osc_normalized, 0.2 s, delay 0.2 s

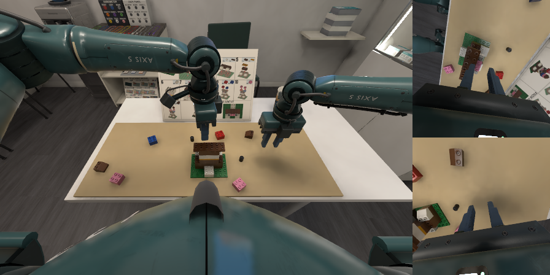R 422 -217 822, 0 0 -100, 0 -100 0, 30. L 411 7 890, 0 0 -100, 99 14 0, 30. Base. Head 0 49. Camera 107 0 1214, 66 0 -75, 0 -100 0

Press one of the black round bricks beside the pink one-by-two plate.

[0.000, 0.000, 0.000, 0.000, 0.000, 0.000, 0.46, 0.159, 0.083, -0.083, -0.001, 0.010, 0.212, 0.46, 0.000, 0.000, 0.000, 0.000, 0.000]
